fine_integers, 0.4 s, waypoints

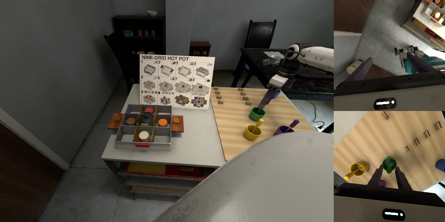R 279 -746 116, 0 0 -100, 8 -100 0, 44. L 301 321 497, 0 0 -100, 0 -100 0, 128. Base. Head -34 45. Camera 137 -46 572, 59 -40 -70, -57 -82 0
27918,-74587,11649,-31380,-1180,-38,4447,30129,32109,49669,31412,17,9,12800,0,0,0,-6020,7806

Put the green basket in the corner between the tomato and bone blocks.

27930,-74575,11649,-31382,-1181,-42,747,30132,32110,49669,31413,17,8,12800,-5,-3,-5,-6001,7803
